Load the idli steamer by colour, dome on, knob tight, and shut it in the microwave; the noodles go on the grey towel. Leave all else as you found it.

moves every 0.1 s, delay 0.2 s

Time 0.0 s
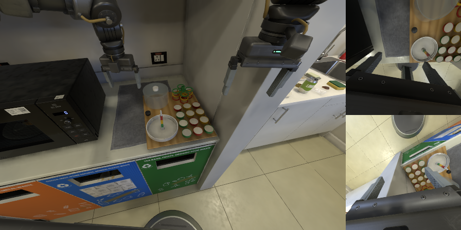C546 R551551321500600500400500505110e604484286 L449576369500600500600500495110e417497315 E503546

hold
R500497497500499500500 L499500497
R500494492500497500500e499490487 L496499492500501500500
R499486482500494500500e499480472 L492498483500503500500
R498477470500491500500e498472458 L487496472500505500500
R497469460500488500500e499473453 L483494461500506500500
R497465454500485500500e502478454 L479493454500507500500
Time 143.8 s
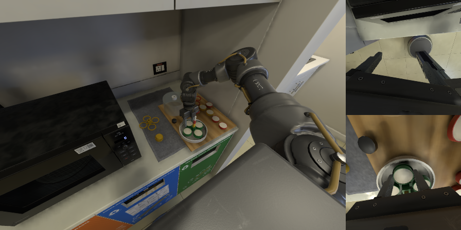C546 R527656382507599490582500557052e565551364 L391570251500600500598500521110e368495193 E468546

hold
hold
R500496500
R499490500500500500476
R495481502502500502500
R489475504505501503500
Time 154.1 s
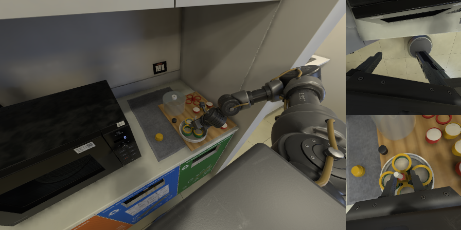C546 R532646374471581551586500550038e610558346 L391569251500600500598500521110e368494193 E468546

hold
R501496497
R503491494500500500529
R503483486501500501500
R502477479503499502500
R494474473505499503500
R485477473506498504500
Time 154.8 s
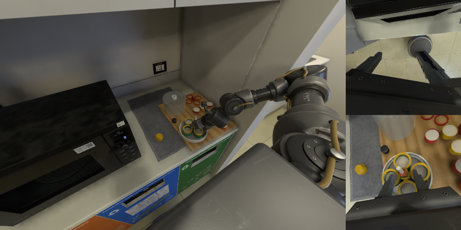C546 R533640369469579552586500551063e614556343 L391569251500600500598500521110e368494193 E468546

R471488482507498505500
R461499492508498505500
R459508499507498505500e476527514
R464513502506498504500e485537504
R468514503505498504500e492549495
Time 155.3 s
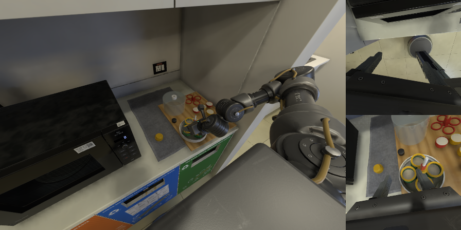C546 R517636361461569561584500554067e606562349 L391569251500600500598500521110e369494192 E468546

R470513504505498504500e490562490
R470513505506499504500e486566485
R471515506506499503500e480566483
R469517507506499504500
R461521508508499505500
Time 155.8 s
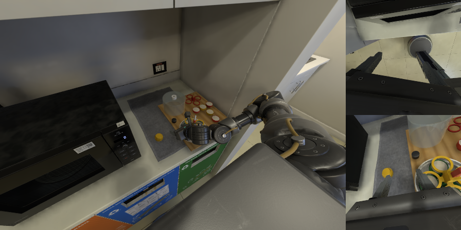C546 R503643362456563564583501556067e597591345 L391569251500600500598500521110e368494193 E468546

R455525508509498505500
R454525506509498505500
R459521505508498505500
R470516503506499504500
R483509503504499502500
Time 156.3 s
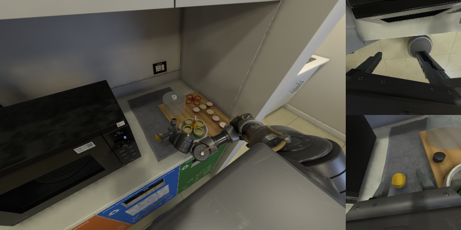C546 R481656365449550570581500558067e578613339 L391569251500600500598500521110e369494193 E468546

R493503502
R498500501
hold
R500500500
hold
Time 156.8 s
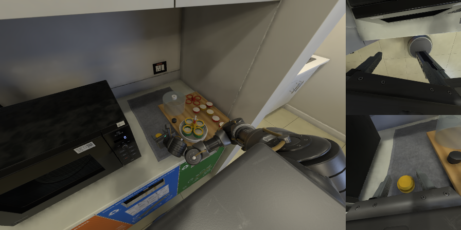C546 R477657365448547571581500559067e574615338 L391569251500600500598500521110e368494193 E468546

hold
hold
R501502500
R501505500
R501510500
R501513499e497502499
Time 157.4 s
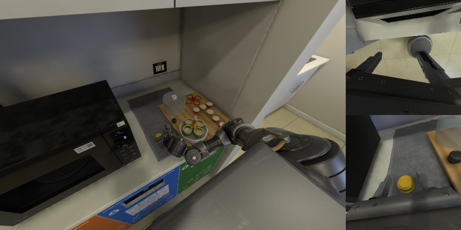C546 R478658365448547571581500559067e574616337 L391569251500600500598500521110e368494193 E468546

R501514499
R501512500
R500509500
R500505499
hold
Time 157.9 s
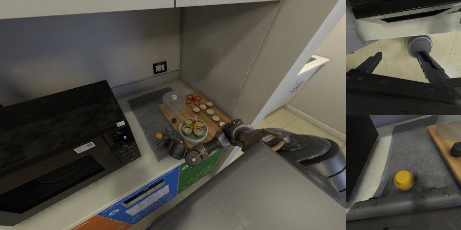C546 R478664365448547571581500559067e574617337 L391569251500600500598500521110e368494193 E468546

hold
R500500500500500500478
hold
hold
hold
hold
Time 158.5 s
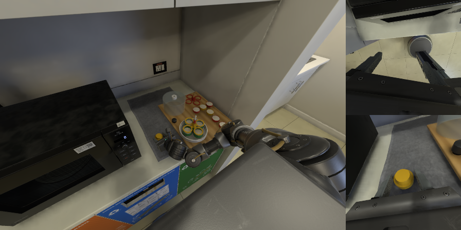C546 R478665365448547571581500559051e573617336 L391569251500600500598500521110e368494193 E468546

hold
R500498500
R500496500
R500493500499501499500
R501491500497501498500
R500491500494500496500
R500493500491500494500
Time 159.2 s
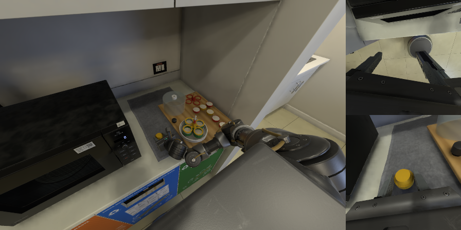C546 R478663365449548571581500558051e573616337 L391569251500600500598500521110e368494193 E468546

R500495500490500493500
R500496499490500493500
R500496499491500494500
R500497498491499494500
R502498498492499494500
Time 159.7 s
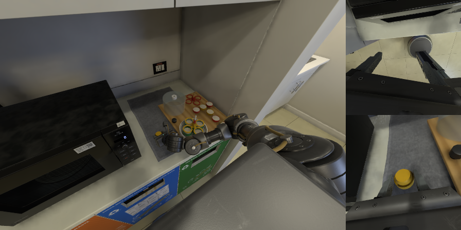C546 R478660365456565562582500558051e577610341 L391569251500600500598500521110e368494193 E468546

R501499498492500494500
R502499499493500494500
R502500500492500494500
R498500498492499494500e462503506
R498501498491500493500e466465540
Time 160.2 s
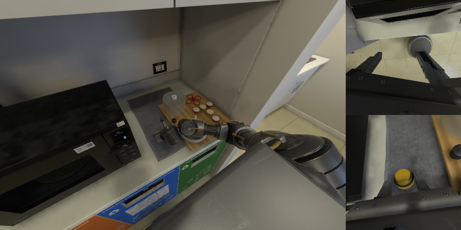C546 R478658365462576553581501558051e570621333 L391569251500600500598500521110e368494193 E468546

R502501501490501491500e471442555
R507502503487501489500e474439548
R505501500485500489500e474446536
R504500499485500489500e475453527
R503500498485500489500e476461519
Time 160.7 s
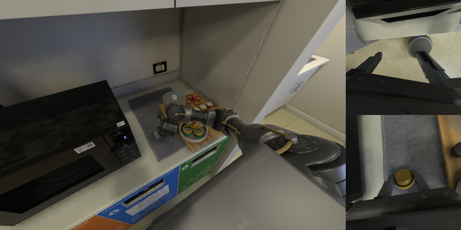C546 R479659364473589537582500558051e556599352 L391569251500600500598500521110e369494193 E468546

R503500499486501489500e478467514
R502500499486501490500e478472510
R502501499486500490500e478477507
R502501498486500490500e477478505
R502500498486500490500e475477504
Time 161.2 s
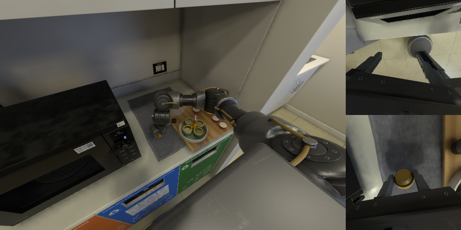C546 R480659364489598516582500557051e545583359 L391569251500600500598500521110e369494193 E468546

R502500498486500490500e474481501
R502501498486500490500e471482499
R502502498486500491500e470484497
R502502499486501491500
R502502498486501490500
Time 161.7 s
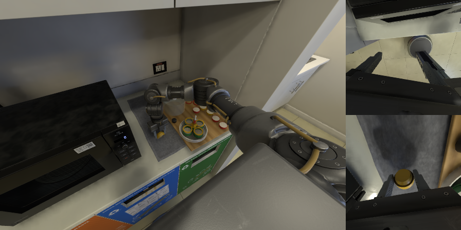C546 R481660363508599488582500557051e531574360 L391569251500600500598500521110e368494193 E468546

R503503497486500490500
R502502498488500491500
R502502498489500492500
R500502499492500494500
R499503500496500497500e470507481
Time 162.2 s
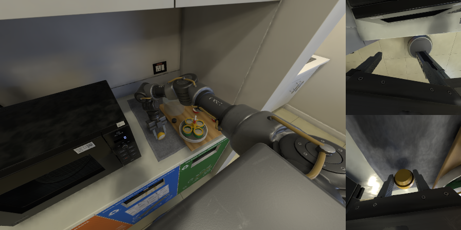C546 R482662362522592467583500556051e508571351 L391569251500600500598500521110e368494193 E468546

R500504500
R501505501e496502498
Re498502499
R501503500e499500501
Re500499502
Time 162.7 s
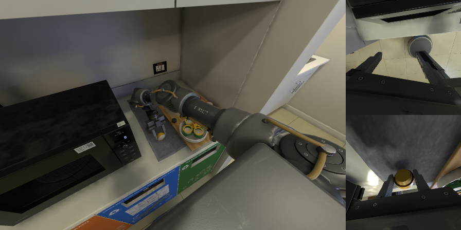C546 R482663362526589462583500556051e500573346 L391569251500600500598500521110e368494193 E468546

hold
hold
hold
hold
Re500498502
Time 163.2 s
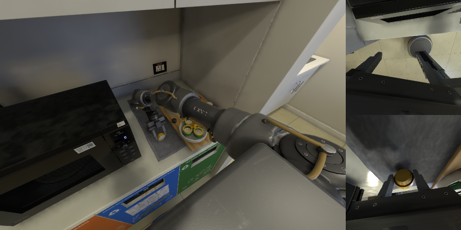C546 R482664362526589462583500556051e500573346 L391569251500600500598500521110e368494193 E468546

Re500497503
Re501496503
Re501497503
R500500500e500497503
R500501500499500500519e500496501
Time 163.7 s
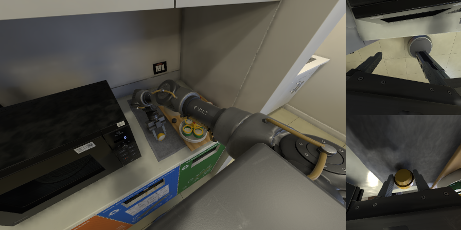C546 R482664362526589462583500556051e501572347 L391569251500600500598500521110e368494193 E468546

hold
hold
hold
hold
hold
